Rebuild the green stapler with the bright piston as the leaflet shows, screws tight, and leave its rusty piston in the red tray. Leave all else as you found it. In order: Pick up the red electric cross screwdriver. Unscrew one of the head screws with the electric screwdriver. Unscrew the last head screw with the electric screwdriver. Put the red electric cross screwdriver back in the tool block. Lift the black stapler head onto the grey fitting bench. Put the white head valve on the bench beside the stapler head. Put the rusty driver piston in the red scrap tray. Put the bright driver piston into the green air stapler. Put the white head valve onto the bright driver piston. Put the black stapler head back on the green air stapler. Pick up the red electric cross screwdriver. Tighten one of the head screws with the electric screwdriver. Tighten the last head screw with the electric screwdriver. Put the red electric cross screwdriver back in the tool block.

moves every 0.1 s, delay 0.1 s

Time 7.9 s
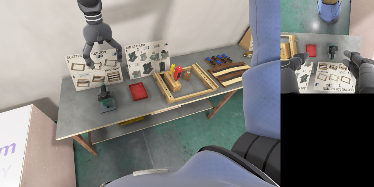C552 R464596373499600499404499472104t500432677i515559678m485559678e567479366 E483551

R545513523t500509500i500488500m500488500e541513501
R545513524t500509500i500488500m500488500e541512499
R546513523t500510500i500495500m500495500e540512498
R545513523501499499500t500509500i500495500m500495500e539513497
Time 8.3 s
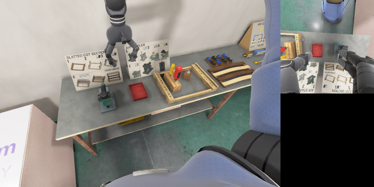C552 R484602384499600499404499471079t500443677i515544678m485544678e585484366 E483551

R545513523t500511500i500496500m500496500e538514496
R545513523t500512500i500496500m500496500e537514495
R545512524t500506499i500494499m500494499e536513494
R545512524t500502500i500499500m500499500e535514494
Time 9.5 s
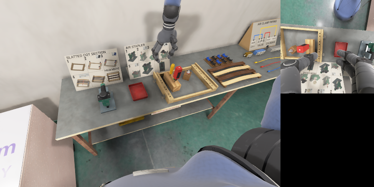C552 R544620415500600499405499469057t500459676i515539678m485539678e627500356 E483551

R545513523e519513493
R546513523e517514494
R545515523501500499500e514514496
R542518522e514523499
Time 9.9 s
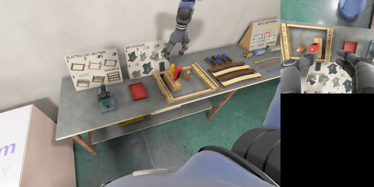C552 R563627426499600499405499468057t500459676i515539678m485539678e636505353 E483551

R533521518e513530502
R525523512
R513520506
R504514502
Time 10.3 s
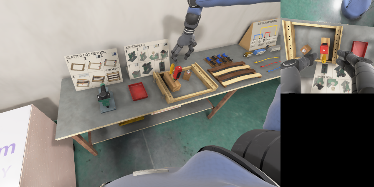C552 R577636433500600499405499469057t500459676i515539678m485539678e641515352 E483551

R499508499
R498505498
R499502498
hold
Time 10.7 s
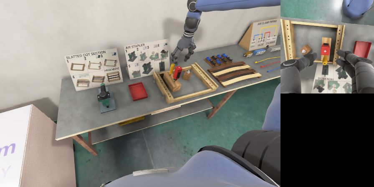C552 R578641433500600500405500468057t500459676i515539678m485539678e641517353 E483551

hold
hold
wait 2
R498498498
R498497497
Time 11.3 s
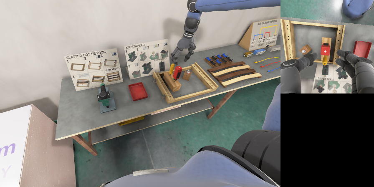C552 R578641433500600500405500468057t500459676i515539678m485539678e641518353 E483551

R498497497
hold
hold
R500499499
R501504500
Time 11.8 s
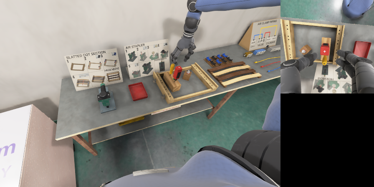C552 R577640433500600500405500468057t500459676i515539678m485539678e641517353 E483551

R502512502500501500500e500515505
R502524502500502500500e501526507
R503534502500502500500
R502541501
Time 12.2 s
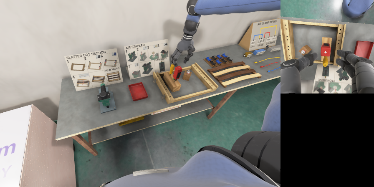C552 R578646434500600500405500470057t500459676i515539678m485539678e642523354 E483551

R500541500
R498535498
R499527498t500504500i500496500m500496500e502525503
R499518498t500505500e502521502
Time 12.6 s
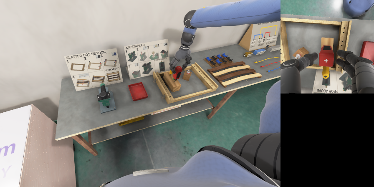C552 R579664434500600499404500471057t500459676i515539678m485539678e640532357 E483551

R500512498t500505500i500495500m500495500
R499506499t500505500i500495500m500495500
R499504498t500505500i500496500m500496500
R499502498t500505500i500496500m500496500
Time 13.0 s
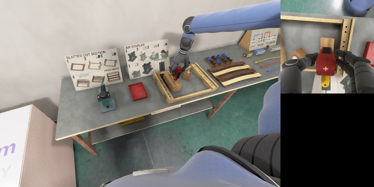C552 R579670435500600500404500471046t500465677i515534678m485534678e640537358 E483551

Rt500505500i500496500m500496500
Rt500499500i500496500m500496500
Rt500504499i500498500m500498500
Rt500515495i500490497m500490497
Rt500526491i500484495m500484495
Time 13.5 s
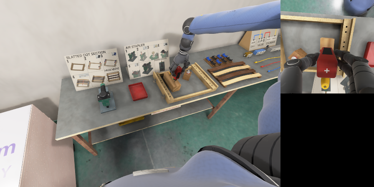C552 R579671434500600500404500471040t500468677i515530678m485530678e640537358 E483551

Rt500527490i500480494m500480494
Rt500527490i500480494m500479494
R499496499i500479493
R499489499m500479493
R499479498t500526490
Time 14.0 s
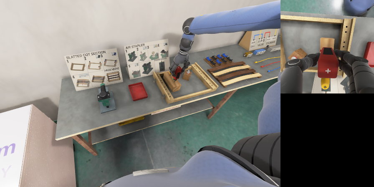C552 R579671434500600500404500471036t500471676i515529678m485529678e640537358 E483551

R499464498
R499451498
R499442499e504479493
R500441499e501476494
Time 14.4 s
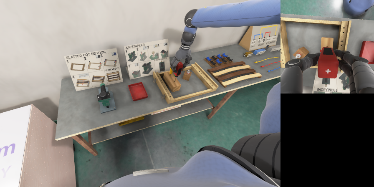C552 R579658434500600500404500471036t500471676i515529678m485529678e643533355 E483551

R499440499e499476495
R497442499e498478496
R488445495e494479499
R478452491e490479502
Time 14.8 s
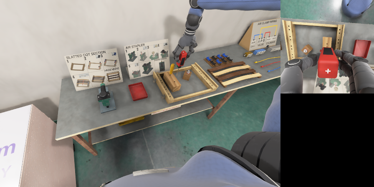C552 R579635434500600500404500471036t500471676i515529678m485529678e645523352 E483551

R464466485e481473506
R453479481e477475509
R447489478e476486513
R447495478e477495515
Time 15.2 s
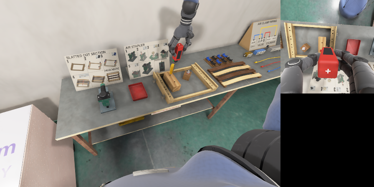C552 R565620429500600500404500471036t500471676i515529678m485529678e638512353 E483551

R447498478e475497516
R448499478e474497516
R447498478e472497516
R446497478e468488514
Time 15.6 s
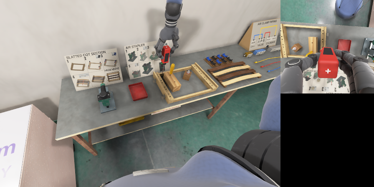C552 R543620420501600500404501471036t500471676i515529678m485529678e628509359 E483551

R447497477e464482512
R446497477e464485512
R447497477500500501500e465493513
R448498478e465498514
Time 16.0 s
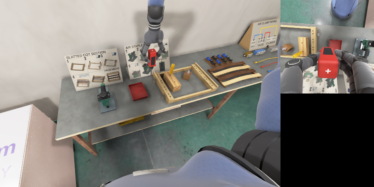C552 R520620412501600500404501471036t500471676i515529678m485529678e612502365 E483551

R448498478e464500514
R447498478e461499513
R447498478e460500512
R446497478e459501511
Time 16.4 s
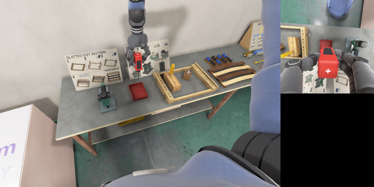C552 R498620403500600500404500471036t500471676i515529678m485529678e596500371 E483551

R447497478e459501510
R448498477e457502509
R448498477e456502507
R448498478e455502505
